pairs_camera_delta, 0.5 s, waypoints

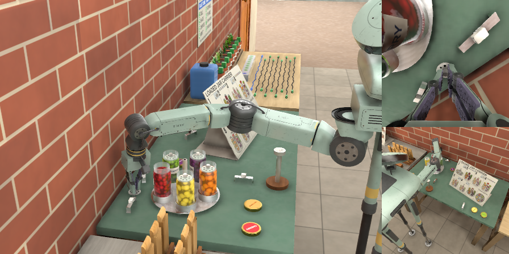R -194 204 1583, -10 82 56, -85 22 -48, 9. Base. Camera 848, -1 -92 -40

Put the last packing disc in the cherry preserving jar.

position x=+0 y=-17 z=-7 grip=-9 | base forward=+0 left=+0 turn_left=+0.0
